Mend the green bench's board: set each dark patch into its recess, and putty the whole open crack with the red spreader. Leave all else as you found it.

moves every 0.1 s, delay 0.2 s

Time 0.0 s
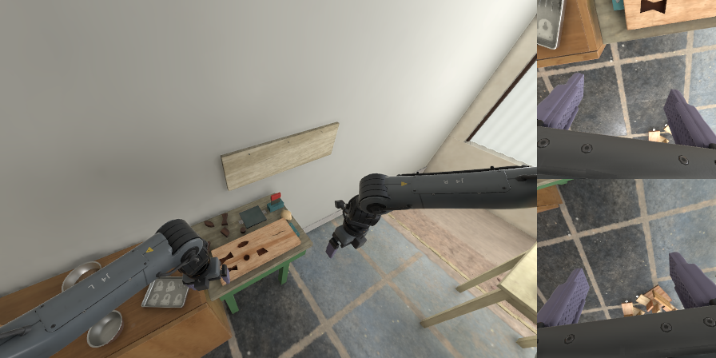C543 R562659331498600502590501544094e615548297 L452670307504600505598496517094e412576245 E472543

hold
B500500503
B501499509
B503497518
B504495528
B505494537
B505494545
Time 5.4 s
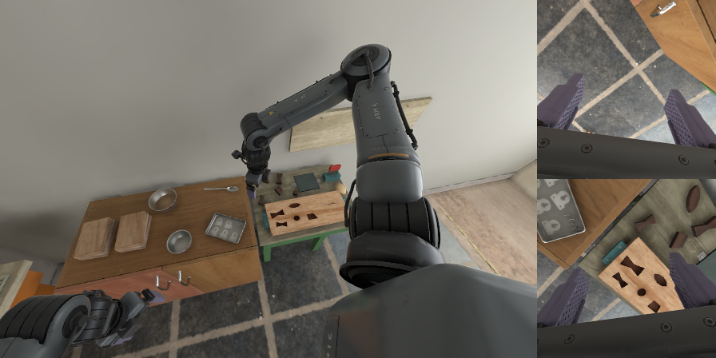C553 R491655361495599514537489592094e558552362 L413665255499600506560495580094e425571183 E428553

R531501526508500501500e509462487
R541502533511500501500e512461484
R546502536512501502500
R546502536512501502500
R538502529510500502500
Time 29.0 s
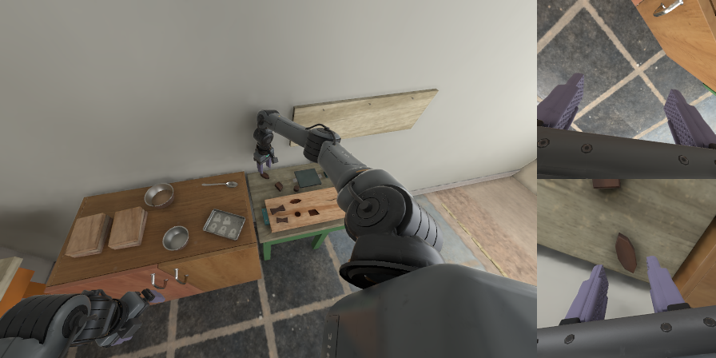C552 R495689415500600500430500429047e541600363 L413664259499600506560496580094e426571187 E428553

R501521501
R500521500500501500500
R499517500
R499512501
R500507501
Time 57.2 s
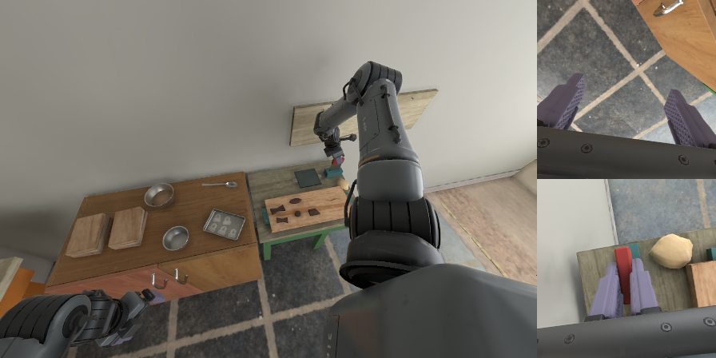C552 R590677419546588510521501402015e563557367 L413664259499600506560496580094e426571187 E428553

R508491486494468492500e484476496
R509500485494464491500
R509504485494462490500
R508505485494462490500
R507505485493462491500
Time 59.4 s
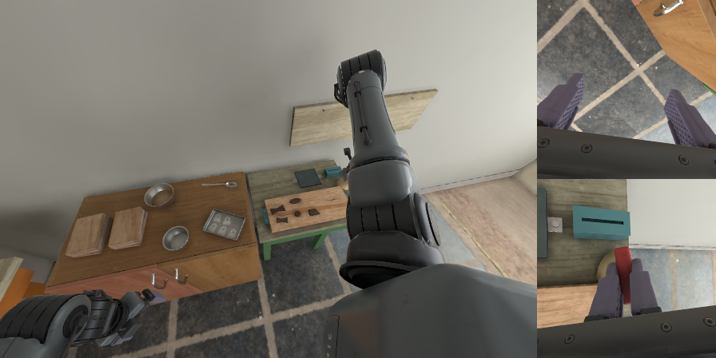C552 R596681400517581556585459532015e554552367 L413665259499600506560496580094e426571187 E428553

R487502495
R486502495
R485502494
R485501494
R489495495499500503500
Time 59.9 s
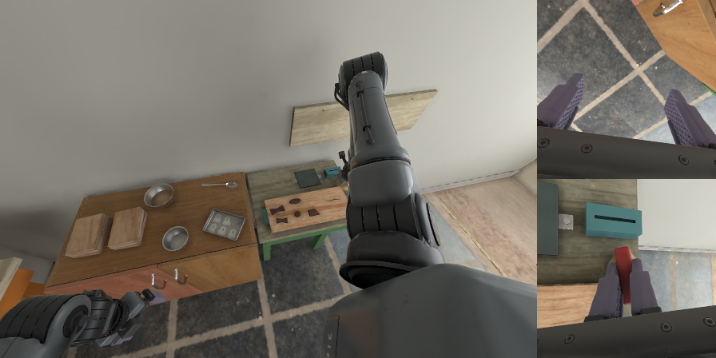C552 R591682399519580557584457532015e554552367 L413665259499600506560496580094e426571187 E428553

R496490498
R515493506
R530499512
R521507507
R503511501
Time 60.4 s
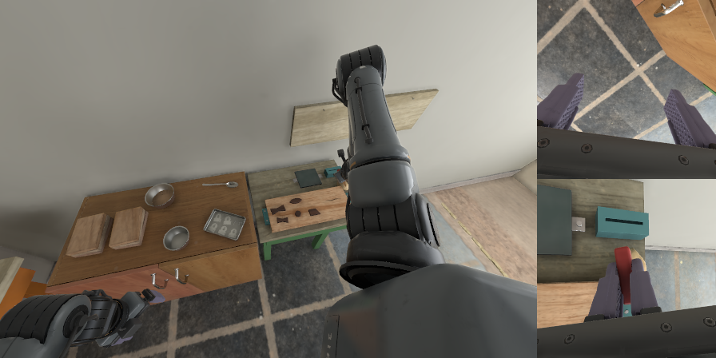C552 R590679398517581556585460533015e552550367 L412664259499600506560496580094e426571187 E428553

R492508497
R489502496
R487501495
R487501495
R487502495
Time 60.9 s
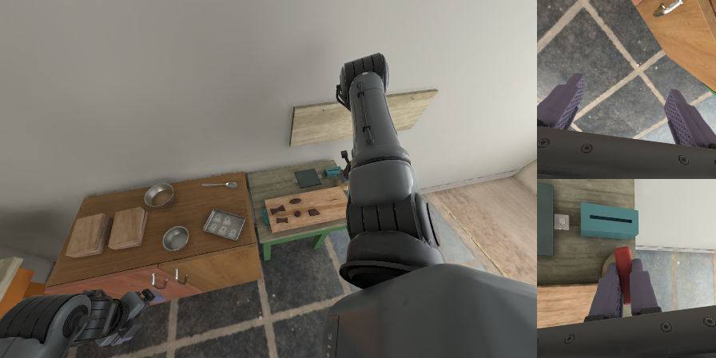C552 R593682399517580557585459532015e555553367 L413664259499600506560496580094e426571187 E428553

R487500495
R489490495
R492481494
R495479485499503501500e481483496
R495484472500507500500
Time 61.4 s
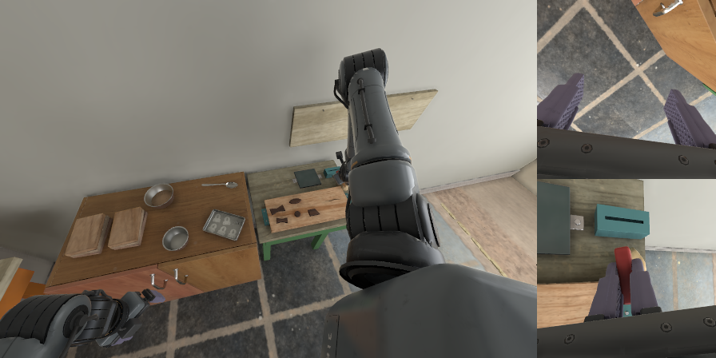C552 R588681397518580557585458532015e552549367 L413665259499600506560496580094e426571187 E428553

R493492459500510500500
R492499455500511500500
R493509467500508499500
R494516483500504499500
R495515493
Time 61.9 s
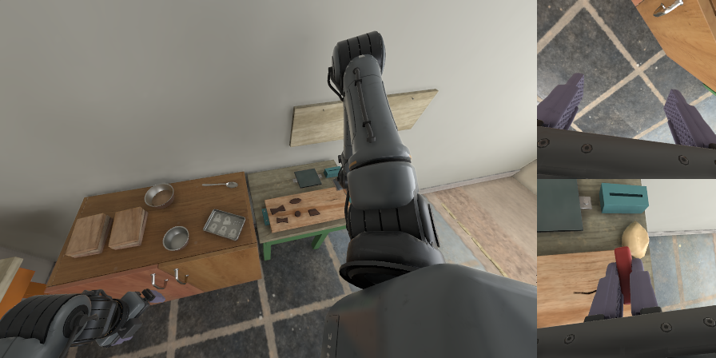C552 R583674380524581554589460521015e548543365 L413665259499600506560496580094e426571187 E428553

R494510497
R491505499
R487504497
R486504496
R486504496
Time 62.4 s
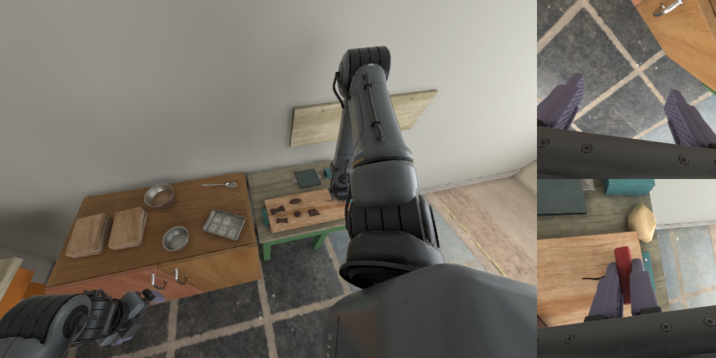C552 R580679375528580553589457517015e553548366 L413665259499600506560496580094e426571187 E428553

R485504497
R485504496
R485504496
R486504496
R486504496
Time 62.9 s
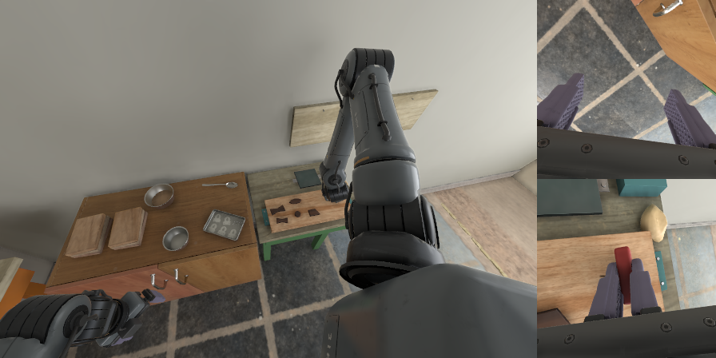C552 R573679374528580553589457517015e555549366 L413665259499600506560496580094e426571187 E428553

R486504496
R485504496
R485504496
R486504496
R486504496
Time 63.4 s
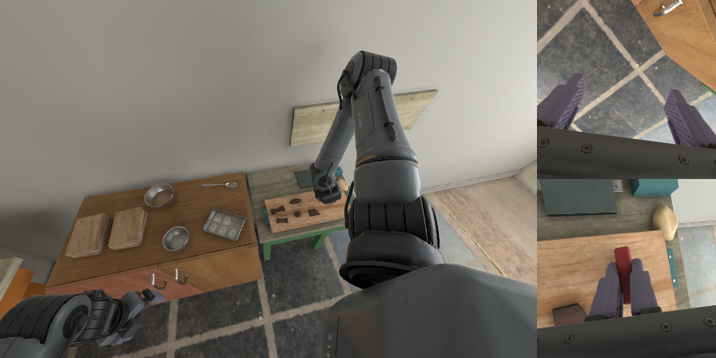C552 R566679373528580553589457517015e557552367 L413665259499600506560496580094e426571187 E428553

R486504496
R486503496
R490495497
R496487500499502502500
R506481513502512504500
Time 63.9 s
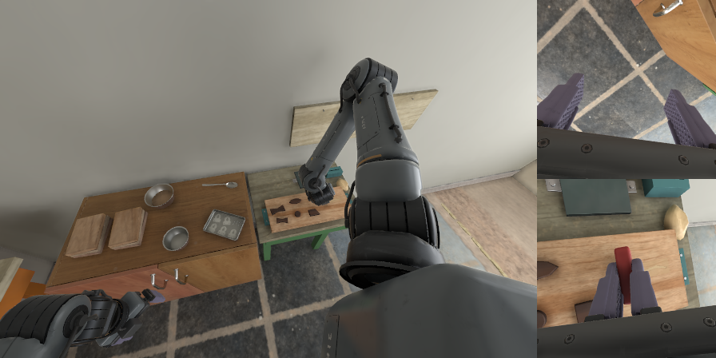C552 R559679371528580553589458517015e560556367 L413665259499600506560496580094e426571187 E428553

R515482526504523506500e488468493
R522488534505529507500e493473493
R526494537505533508500
R527497538505534509500
R526497539506534508500
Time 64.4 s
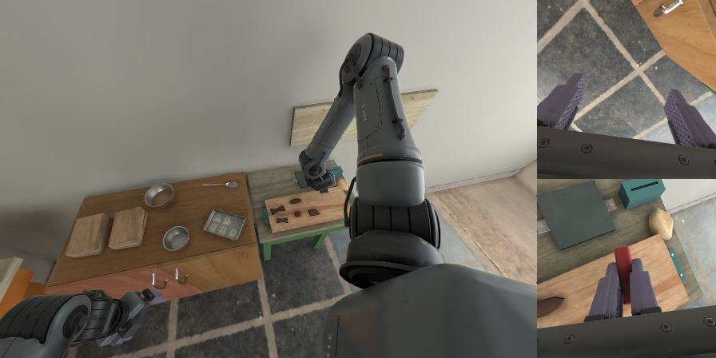C552 R564671381535581548593466488015e555542365 L413664259499600506560496580094e426571187 E428553

R525497538506534508500
R526497537506534509500
R526497538506534509500
R524498537505534508500
R522501535505532508500
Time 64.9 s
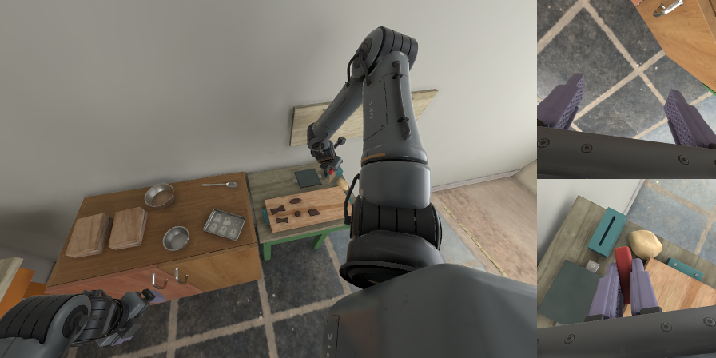C552 R579670402547584528568486428015e560541363 L413664259499600506560496580094e426571187 E428553

R520505532505529507500
R512509520503517504500
R504511507502506501500
R500508501
hold
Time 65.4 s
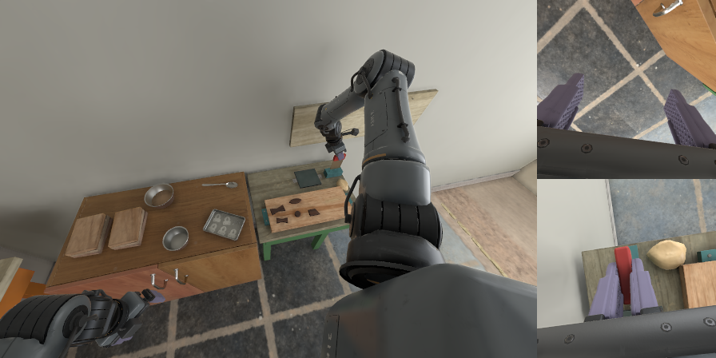C552 R590672419546588509522499402015e565552365 L413664259499600506560495580094e426571187 E428553

hold
hold
hold
R500502500
R500504500
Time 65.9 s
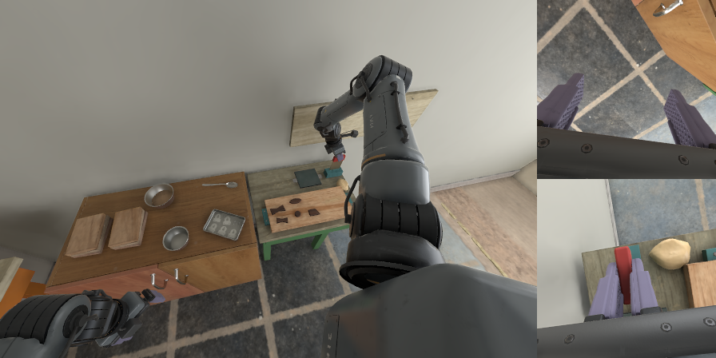C552 R590674420546588510521500402015e566554366 L413664259499600506560496580094e426571187 E428553

R500505500
R500505500
R500506500
R500506500
R500505500
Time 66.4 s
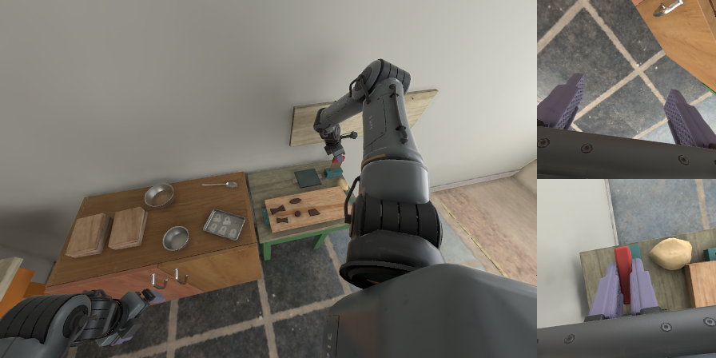C552 R590676420546588510521500402015e566556366 L413664259499600506560496580094e426571187 E428553

R500505500
R500505500
R500505500
R500506500
R500506500
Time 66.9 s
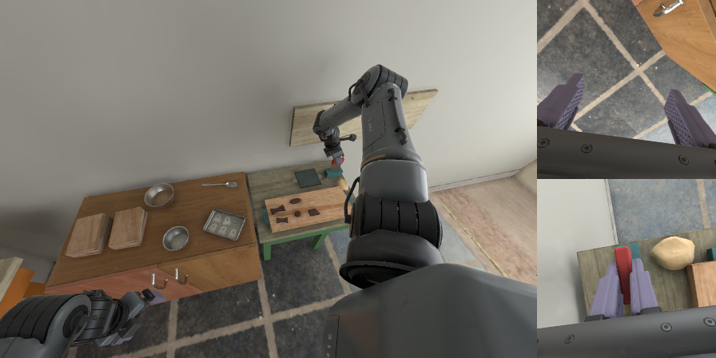C552 R590679420546588510521500402015e567559366 L413664259499600506560496580094e426571187 E428553

R500505500
R500505500
hold
hold
hold
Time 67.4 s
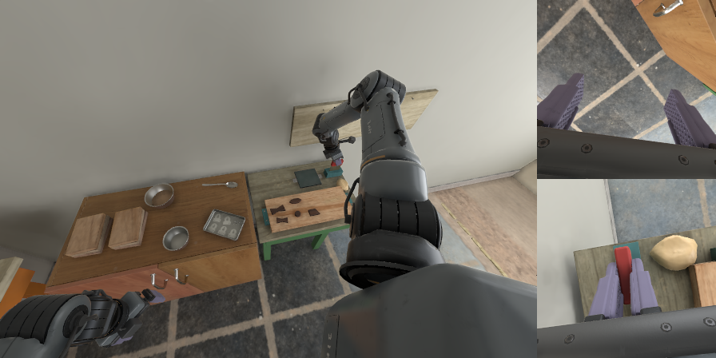C552 R590682420546588510521500402015e567562367 L413664259499600506560496580094e426571187 E428553

hold
R500501500500500500540
R500501500500500500540
R500501500500500500540
R499501499500500500537
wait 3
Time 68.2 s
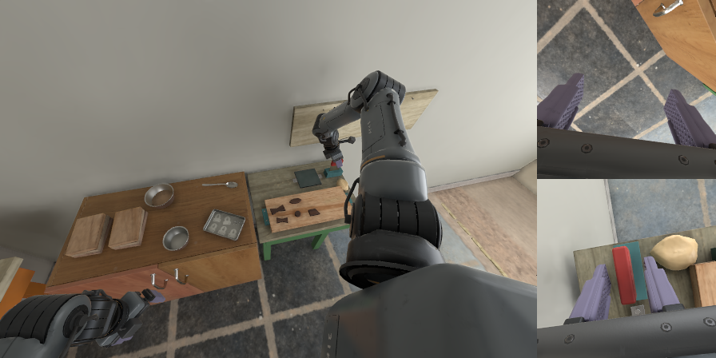C552 R590682419546588510521500402048e567563367 L413664259499600506560496580094e426571187 E428553

hold
hold
hold
R499498500
R497494499
R494487499
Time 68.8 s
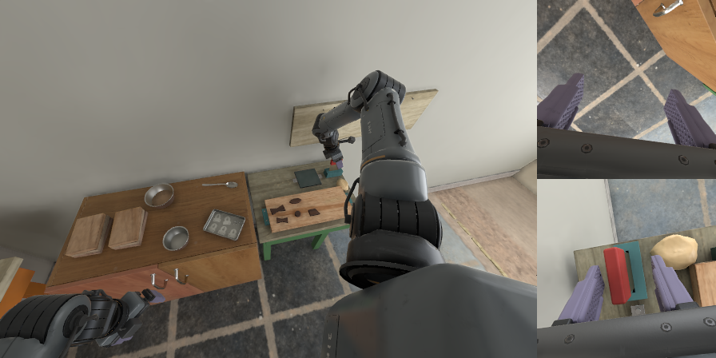C552 R590682420546588510521500402056e567562367 L413664259499600506560496580094e426571187 E428553

R489479498
R487471491
R490466481
R496466471
R501469464
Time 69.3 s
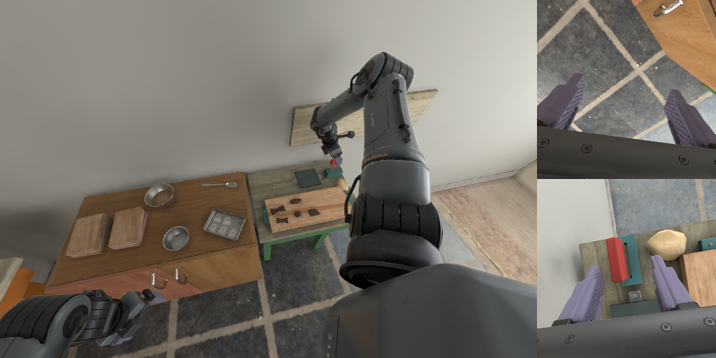C552 R584671416546588510521501402056e566553366 L413664259499600506560496580094e426571187 E428553

R503476467e498463485
R502484478
R501491488
R500497495
hold
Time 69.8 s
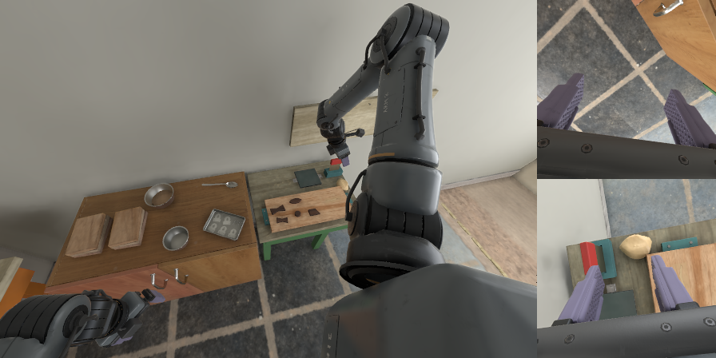C552 R585657401546588510521501402056e564531358 L413664259499600506560496580094e426571187 E428553

hold
hold
hold
hold
hold
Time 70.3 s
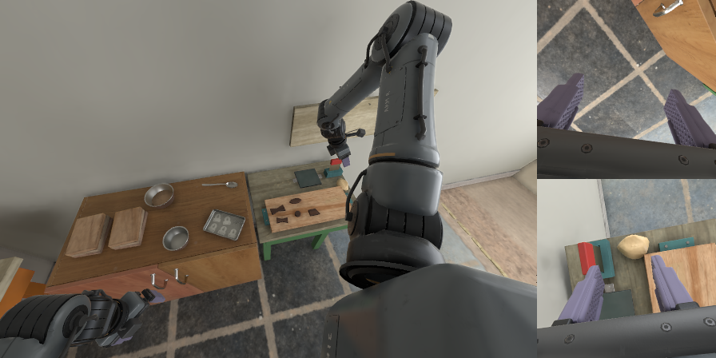C552 R585657401546588510521500402056e564530358 L413664259499600506560496580094e426571187 E428553

hold
hold
hold
hold
hold
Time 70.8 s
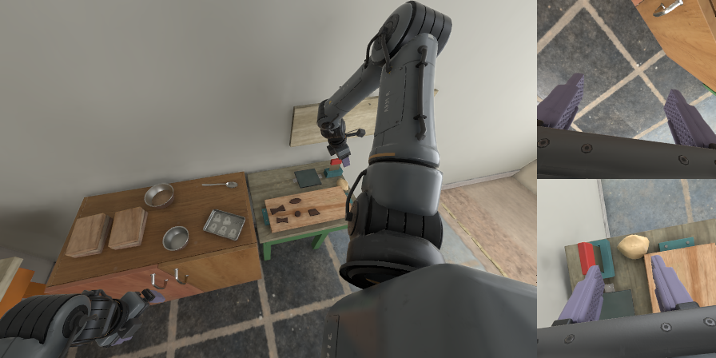C552 R585657401546588510521500402056e564530358 L413664259499600506560496580094e426571187 E428553

done
